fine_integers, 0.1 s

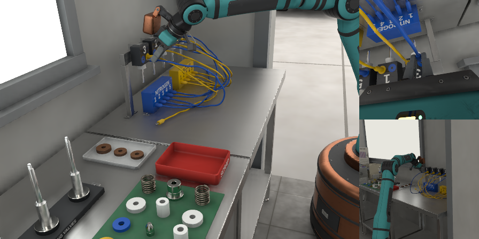R 801 604 1015, 64 10 -76, -16 99 0, 13. Camera 89 1572 1349, 49 -76 -44, -85 -52 -6
80081,60356,101470,-1943,24348,703,1278

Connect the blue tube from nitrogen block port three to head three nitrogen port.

80557,60518,101365,-1927,24098,713,0
